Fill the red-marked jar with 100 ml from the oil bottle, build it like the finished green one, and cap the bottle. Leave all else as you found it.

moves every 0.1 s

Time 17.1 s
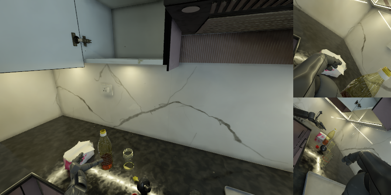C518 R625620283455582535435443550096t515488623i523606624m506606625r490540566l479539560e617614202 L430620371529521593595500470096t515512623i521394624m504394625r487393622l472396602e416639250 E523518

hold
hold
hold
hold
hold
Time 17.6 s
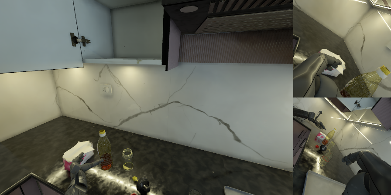C518 R625620283454582535435442550096t515488623i523606624m506606625r490540566l479539560e616613202 L430619371529521593595500470096t515512623i521394624m504394625r487393622l472396602e416639250 E522518

E496504
E476520
E447545
E420568
E410577
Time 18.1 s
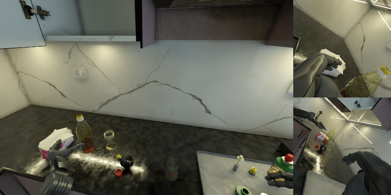C529 R609616310448582524426442534096t515488623i523606624m506606625r490540566l479539560e619609229 L400615353508521598600500492096t515512623i521394624m504394625r487393622l472396602e412634232 E510529

E422566
E450542
hold
hold
hold
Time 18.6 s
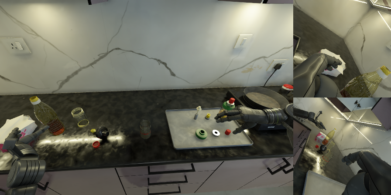C540 R588612334444582512420442517096t515488623i523606624m506606625r490540566l479539560e615605257 L374611330486521597599500514096t515512623i521394624m504394625r487393622l472396602e413630215 E497540

hold
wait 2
R499509500 L498510509501500500500
R498517499 L497520519502500500500
R498522499 L496530529503500500500
R498518500 L495533535504500501500e516509528
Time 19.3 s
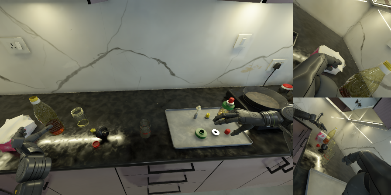C540 R588617334444582512420442517096t515488623i523606624m506606625r490540566l479539560e614607257 L373617336486518597599500514096t515512623i521394624m504394625r487393622l472396602e417633219 E497540

R499511500 L494532542504500501500
L493527546
L493518545
L493510539500500499500e500498538
L495505531e497496530
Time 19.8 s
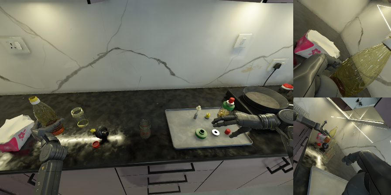C540 R588620334444582512420442517096t515488623i523606624m506606625r490540566l479539560e613608256 L371628356486514598599500514096t515512623i521394624m504394625r487393622l472396602e423634239 E497540

L495503522500500500500
L498502513
hold
hold
hold
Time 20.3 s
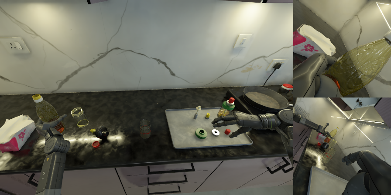C540 R588620334444582512420442517096t515488623i523606624m506606625r490540566l479539560e613608256 L370629362486514598599500514096t515512623i521394624m504394625r487393622l472396602e422634245 E497540

hold
hold
R499498499 Li500501500
L498500499
hold
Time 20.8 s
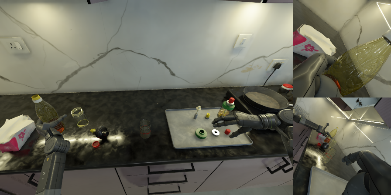C540 R588620333444582512420442517096t515488623i523606624m506606625r490540566l479539560e614608256 L370629362486514598599500514096t515512623i521395624m504394625r487393622l472396602e422634245 E497540

R499499499
hold
Li500501501
Lt500498501i500505502m500503500r500503500l500502501
Lt500496501m500505500r500505500l500503502
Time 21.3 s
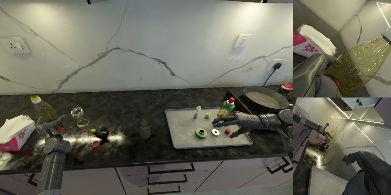C540 R588620333444582512420442517096t515488623i523606624m506606625r490540566l479539560e614608256 L370629362486514598599500514096t515512623i521395624m504394625r487394622l472396602e422634245 E497540

Lt500495501i500503501m500505500r500505500
Lt500494501i500499500m500505500r500505500
Lt500495501m500505500r500505500l500503502
Lm500505500r500505500l500503502
Lt500498500m500505500r500505500l500503502
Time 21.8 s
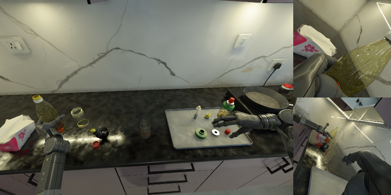C540 R587620333444582512420442517096t515488623i523606624m506606625r490540566l479539560e614608256 L370629362486514598599500514090t515505625i521397625m504403625r488402622l472400605e422634245 E497540

Lm500505500r500505500l501503502
Lm500505500r500505500l501504502
Lt500504499m500505500r500505500
Lt500506499m500505500r500505500l500505502
Lm500505500r500505500
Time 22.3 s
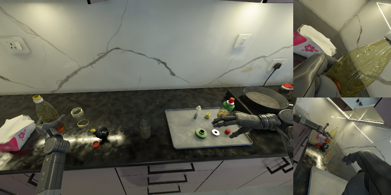C540 R587620333444582512420442517096t515488623i523606624m506606625r490540566l479539560e614608256 L370629362486514598599500514088t515507624i521398625m504410625r488409621l473406607e422634245 E497540

Lm500505500r499500500l500504501
Lm500505500r500499500l500504501
Lt500499500m499500500
Lt500494502i500501501m500501500l500498499
Lt500488502i500504501m500502499r500501500l500497499
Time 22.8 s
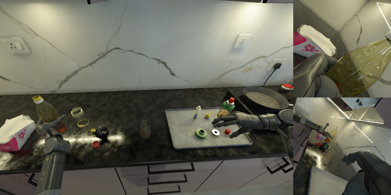C540 R587620333444582512420442517096t515488623i523606624m506606625r490540566l479539560e614608256 L370629362486514598599500514086t515507625i521398625m504413625r488410621l472411609e422634245 E497540

Lt500482503i500508502m500504500r500502500
Lt500485502
Lt500489501i500506502m500505500r500503500l500501501
L500497499t500493500m501508499
L500489497500501501500r500501500
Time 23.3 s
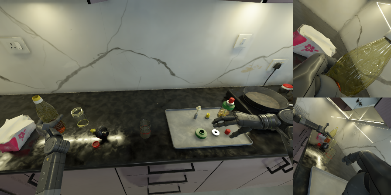C540 R588620333444582512420442517096t515488623i523606624m506606625r490540566l479539560e614608255 L370629362486514598599500514069t515494627i521404627m504415625r488413621l472408608e422634244 E497540

L499477493500503502500m500505499r500499500
L499463490500505504500t501492500m500504499r500499500l500502501e475495485
L502453487500507505500t502492500r500501500e467492481
L510448486499509508500i500502500r500502500l500501500e464489479
L521448486498511511500t502493500i500503500m500504500e465486479
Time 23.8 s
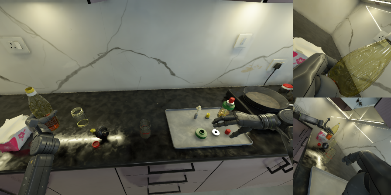C540 R588620333444582512420442517096t515488623i523606624m506606625r490540566l479539560e614608255 L372612357494514599600507505065t515492626i521407628m504417625r488413621l473411609e411631237 E497540

L537459489497512514500m500505500r500502500e472487481
L549472494496513516500t501491500i500501499
L557488498495513517500t501490500i500500499r500502500l499497499
L560497501495513517500t501489500i500500499r500502500l499496499e498500495
L560504502495512516500e501501499
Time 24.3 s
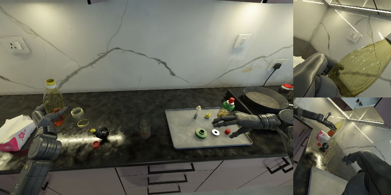C540 R588620333444582512420442517096t515488623i523606624m506606625r490540566l479539560e614608256 L395601354510522597593532483063t515493626i520409628m504420625r488416621l473413610e403628231 E497540

L560504503495511516500i500501499m501503499l500497499e501501503
L559505503495511516500i500501499m501504499e503501506
L560505504495512517500i501501499e502501509
L560506504494512517500i501501499l500501500e503501512
L560505503494511517500i501500499e503500516
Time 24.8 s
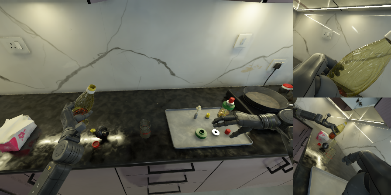C540 R587620333444582512420442517096t515488623i523606624m506606625r490540566l479539560e614608256 L425604356520534592576554463062t516493626i521410628m504420625r488416621l473410609e405628235 E497540

L559506503495511517500e504500518
L557508503495511519500t500489500i500500499l500502500e505500520
L549511502495509521500t499489500i500500499e504500518
L539514501496507523500i501500499e503499515
L528517501498505524500i501500499l500501500e500498510
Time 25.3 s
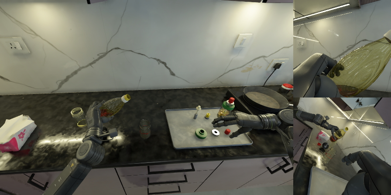C540 R587620333444582512420442517096t515488623i523606624m506606625r490540566l479539560e613608255 L451610357519549585549571449062t516492626i520410628m504420625r488416621l473413609e408629243 E497540

L519518501499504524500
L511518500500502523500
L506517499500501521500i501500499
L502515499500501518500i501500499
L501511499500501514500i501499499
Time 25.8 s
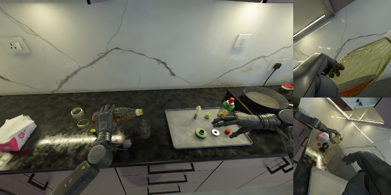C540 R587620333444582512420442517096t515488623i523606624m506606625r490540566l479539560e613608255 L457619357503553585518583447062t516492626i521410628m504420625r488416621l473414609e407628245 E497540

L500506499501500508500
L500501499500500503500
hold
hold
L498499500
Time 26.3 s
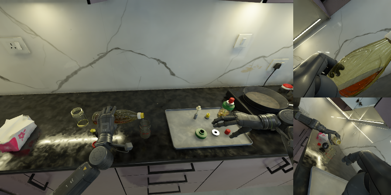C540 R587620333444582512420442517096t515488623i523606624m506606625r490540566l479539560e613608255 L457621357500553585512584447062t516492626i521410628m504420625r488416621l473414609e407628245 E497540

L499502500500500501500
L500507501501500504500
L501509500501500506500
L500507500500500507500e498499502
L499503500500500507500t500490500i499502499e496498503
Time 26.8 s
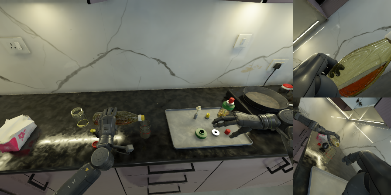C540 R587620333444582512420442517096t515488623i523606624m506606625r490540566l479539560e613608255 L457624357496552585506585448062t516492626i521410628m504420625r488416621l473414609e408628245 E497540

L499500500500500506500i499502499
L499498499500500505500i499502499
L500497499500500504500i500501499
L500496499i500501499
L500496499500500501500i500501499
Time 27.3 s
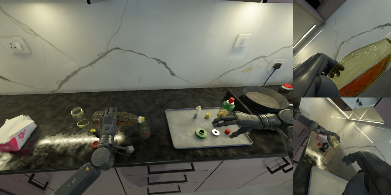C540 R587620333444582512420442517096t515488623i523606624m506606625r490540566l479539560e613608255 L457624357492552585500585448062t516493626i520411628m504421625r488416621l473414609e407628246 E497540

L499497499500500501500i500501499
Li500501499
Li500501499
Li500501499
Li500501499
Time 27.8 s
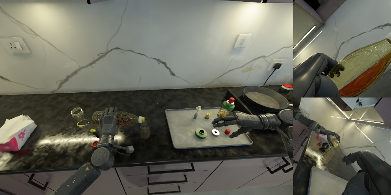C540 R587620333444582512420442517096t515488623i523606624m506606625r490540566l479539560e613608255 L457623357492552585499585448062t516494626i520412628m504421625r488416621l473414609e406628246 E497540

Li500501499
Li500501499
Li500501499
Li500501499
Li500501499
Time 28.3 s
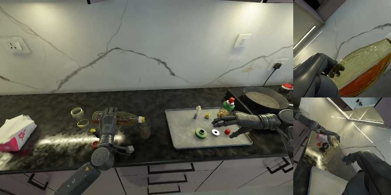C540 R587620333444582512420442517096t515488623i523606624m506606625r490540566l479539560e613608255 L457623357492552585499585448062t516494626i520412628m504421625r488416621l473414609e406628246 E497540

Li500501499
L499498500i500501499
L499495500500500502500i500501499
L499494500500500503500i500501499
Li500501499
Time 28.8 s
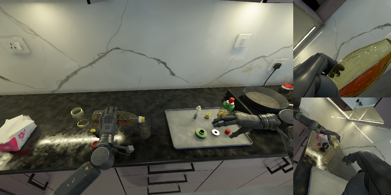C540 R587620333444582512420442517096t515488623i523606624m506606625r490540566l479539560e613608255 L457622357491551585497585448062t516494625i520412629m504421625r488416621l473414609e406627246 E497540

L499498499500500501500i500501499
Li500501499
Li500501499
Li500501499
Li500501499
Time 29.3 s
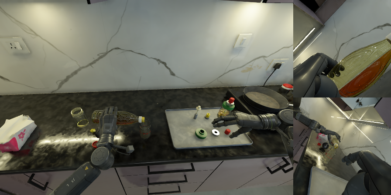C540 R587620333444582512420442517096t515488623i523606624m506606625r490540566l479539560e613608255 L457622357490551585496585448062t516494625i521412629m504421625r488416621l473414609e406627246 E497540

Li500501499
Li500501499
Li500500499
Li500500499
Li500501499
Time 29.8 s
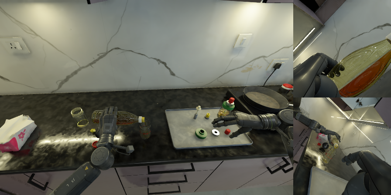C540 R587620333444582512420442517096t515488623i523606624m506606625r490540566l479539560e613608255 L457622357490551585496585448062t516494625i521412629m504421625r488416621l473414609e406627246 E497540

L500496499500500502500i500501499
L500495499500500503500i500501499
L500495500i500500499
Li500500499
Li500501499
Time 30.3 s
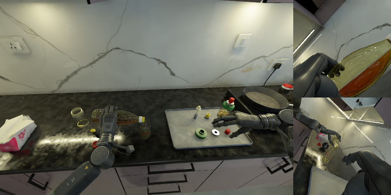C540 R587620333444582512420442517096t515488623i523606624m506606625r490540566l479539560e613608255 L457621357489551585494585448062t516494625i521412629m504421625r488416621l473414609e406627247 E497540

Li500501499
Li500501499
Li500500499
Li500500499
Li500500499
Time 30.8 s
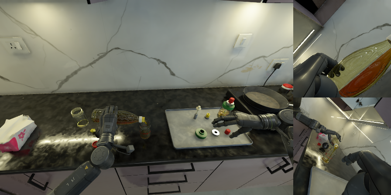C540 R587620333444582512420442517096t515488623i523606624m506606625r490540566l479539560e613608255 L457621357489551585494585448062t515494625i521412629m504421625r488416621l473414609e406627247 E497540

Li500501499
Li500501499
Li500500499
Li500500499
Li500500499
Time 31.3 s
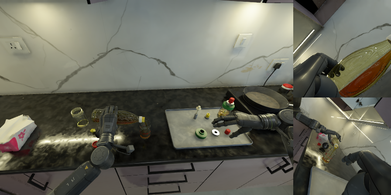C540 R587620333444582512420442517096t515488623i523606624m506606625r490540566l479539560e613608255 L457621357489551585494585448062t515494625i521412629m504421625r488416621l473414609e406627247 E497540

Li500501499
Li500501499
Li500500499
Li499500499
Li499500499
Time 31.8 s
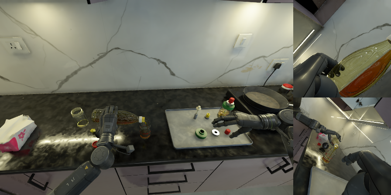C540 R587620333444582512420442517096t515488623i523606624m506606625r490540566l479539560e613608255 L457621357489551585494585448062t515494625i521412629m504421625r488416621l473414609e406627247 E497540

Li500501499r500501500
Li500501499
Li500501499
Li500500499r500499500
Li500500499
